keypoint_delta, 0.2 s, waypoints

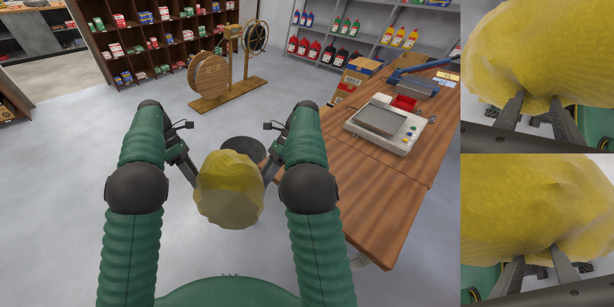R 105 510 338, -47 75 -46, 1 53 85, 41. L -114 512 346, 48 77 -42, 6 -51 -86, 42. Base. Head 0 47. Camera 1497, 0 74 68, 100 0 0

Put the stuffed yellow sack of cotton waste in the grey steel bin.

R492497498495502506494496498 L510498497504500505505495498 B500500500
